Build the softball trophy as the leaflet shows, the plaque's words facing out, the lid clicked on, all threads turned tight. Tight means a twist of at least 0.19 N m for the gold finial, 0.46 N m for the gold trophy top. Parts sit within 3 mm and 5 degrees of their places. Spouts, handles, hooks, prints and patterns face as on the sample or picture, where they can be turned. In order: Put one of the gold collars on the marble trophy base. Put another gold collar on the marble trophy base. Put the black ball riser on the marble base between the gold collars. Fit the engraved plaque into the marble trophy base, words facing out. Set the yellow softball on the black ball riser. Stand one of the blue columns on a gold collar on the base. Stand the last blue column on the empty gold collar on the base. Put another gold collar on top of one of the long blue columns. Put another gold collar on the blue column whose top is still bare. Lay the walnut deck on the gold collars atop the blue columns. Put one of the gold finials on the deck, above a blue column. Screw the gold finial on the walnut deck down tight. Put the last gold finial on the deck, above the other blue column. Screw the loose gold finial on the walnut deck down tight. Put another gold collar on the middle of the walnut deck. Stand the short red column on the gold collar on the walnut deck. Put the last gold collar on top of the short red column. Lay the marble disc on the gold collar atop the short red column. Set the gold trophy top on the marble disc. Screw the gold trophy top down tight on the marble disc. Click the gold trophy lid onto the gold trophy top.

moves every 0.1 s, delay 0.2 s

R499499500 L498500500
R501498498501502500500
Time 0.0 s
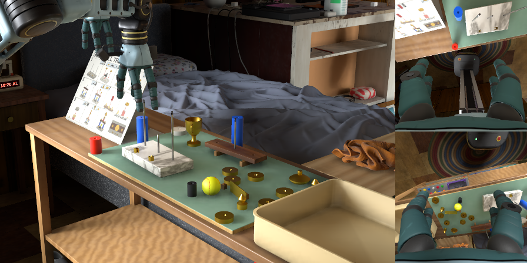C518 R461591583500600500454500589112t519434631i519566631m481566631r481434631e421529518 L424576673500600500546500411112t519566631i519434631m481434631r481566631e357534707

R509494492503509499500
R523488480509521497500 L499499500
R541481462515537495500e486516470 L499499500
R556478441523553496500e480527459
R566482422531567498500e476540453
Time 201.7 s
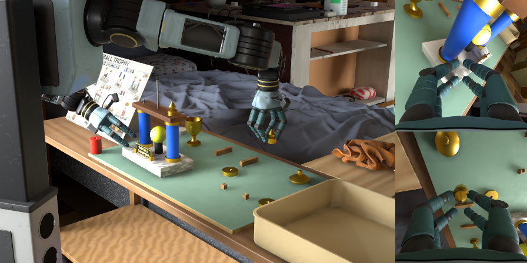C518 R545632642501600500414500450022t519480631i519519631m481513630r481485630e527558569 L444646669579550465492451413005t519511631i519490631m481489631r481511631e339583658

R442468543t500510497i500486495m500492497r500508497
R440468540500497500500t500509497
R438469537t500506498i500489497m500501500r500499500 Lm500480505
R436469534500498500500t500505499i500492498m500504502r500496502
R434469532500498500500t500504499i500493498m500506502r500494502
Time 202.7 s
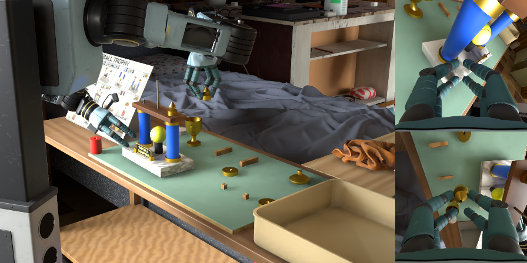C518 R498609670501600500417500445022t519481631i519519631m481513630r481485630e519559596 L444646669580550465492451413005t519511631i519490631m481489631r481511631e339583658

R428471513500498500500t500510497i500485495m500491497r500509497
R428474510500498500500t500512496i500483494m500489496r500512496
R429480508500498500500t500510496i500485494m500493497r500507497
R437494506t500508498i500488496m500499500r500501500
R447510504500498501500t500505499i500491497m500504502r500496502
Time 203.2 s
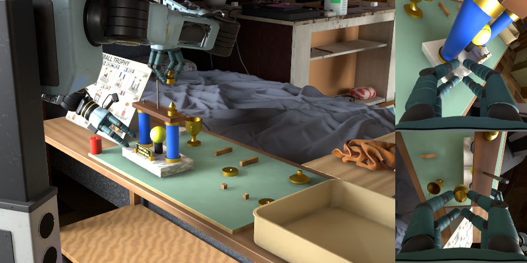C518 R472598676501600499418500443020t519481631i519518631m481506627r481492627e510557610 L444646669580549465492451413005t519511631i519490631m481489631r481511631e339583658

R463525502t500504499i500493498m500506502r500494502
R476534501t500504499i500494498m500506502r500494502
R487535500t500503499i500495498m500506501r500494501
R494531500i500496498m500504501r500495501
R498521500i500495499r500498501
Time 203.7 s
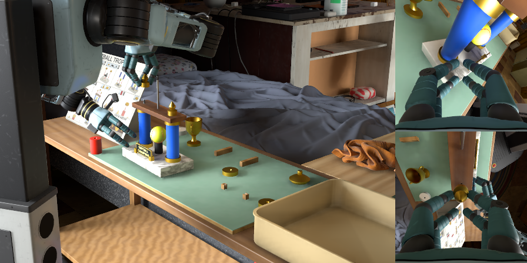C518 R454603678501600499419500441022t519481631i519518631m481511629r481487629e501559618 L444645669580549465492451413005t519511631i519490631m481489631r481511631e339583658

Rt500506498i500490497m500496499r500504499
Rt500510497i500485495m500491497r500509497
Rt500512496i500482493m500488495r500512495
Rt500510497i500484494m500493497r500507497
Rt500506498i500490497m500503501r500497501
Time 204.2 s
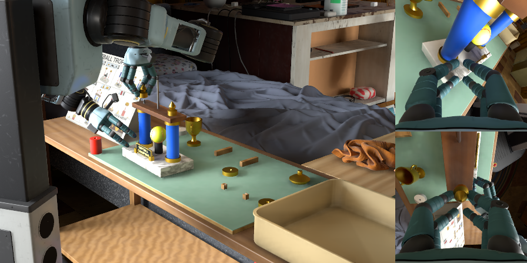C518 R453610678500600499419500441021t519481631i519518631m481509628r481489628e500563618 L444645669580549465492451413005t519511631i519490631m481489631r481511631e339583658

Rt500503499i500494498m500507503r500493503
hold
R501500499i500493498
hold
hold
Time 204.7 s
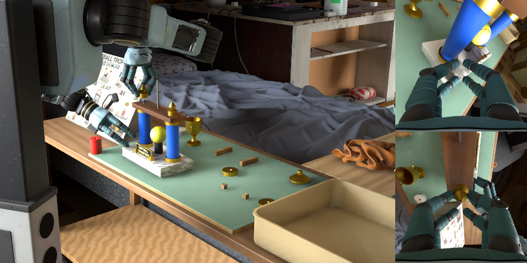C518 R453610678500600500419500441021t519481631i519518631m481511629r481487629e500563618 L444645669580549465492451413005t519511631i519490631m481489631r481511631e339583658

R501500499
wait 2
R501502500499500498500 Lm500480503
R500504501498500496500
R500507502498500496500
R500509501 L499504500
R500511500 Lm500481504
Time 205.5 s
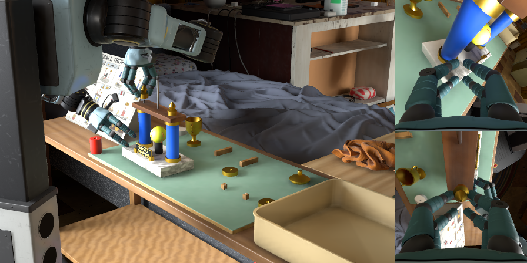C518 R454611677501600499419500441021t519481631i519518631m481512630r481486630e499563618 L444646669580549465492451413005t519511631i519490631m481489631r481511631e339583658

R500511500
Lm500481505
R500504500
hold
hold
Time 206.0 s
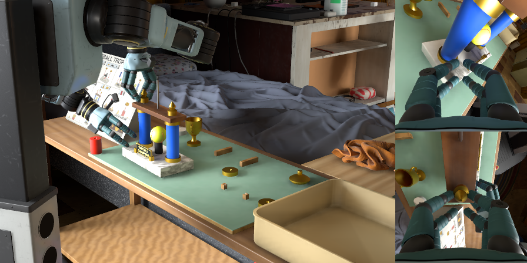C518 R454614678504600498419502441022t519481631i519519631m481512630r481486630e498564618 L444646669580549465492451413005t519511631i519490631m481489630r481511631e340583658

Rt500502500i500496499
Rt500501500i500501500
Rt500498500i500502500m500502500r500498500
Rt500496500i500504500m500505500r500495500 Lm500481505
Rt500492500i500508500m500511501r500490501
Rt500494500m500511501r500491501
Rt500497500i500504500m500509501r500493501
Rr500496501
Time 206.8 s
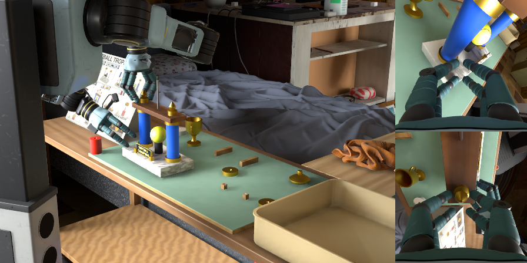C518 R454615678504600498419502441033t519475631i519524631m481519630r481480630e498564618 L444646669580549465492451413005t519511631i519490631m481489631r481511631e339583658

R502500497
R505500493501500502500r500498500
R508500489501500503500
R510500486502500504500
R508500488502489503500m500501501
